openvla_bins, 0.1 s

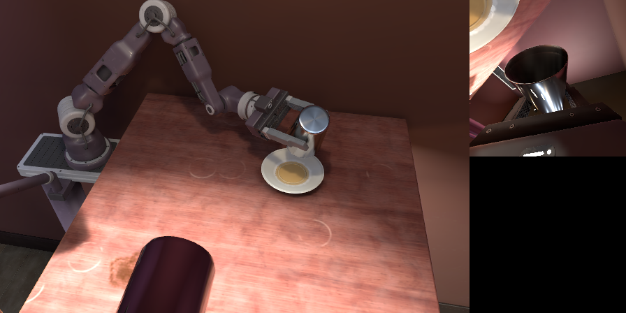R 162 -57 852, 69 34 -64, 58 -79 21, 71. Camera 722, -1 -72 -70

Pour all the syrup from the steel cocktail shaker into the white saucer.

128 128 128 128 129 127 142
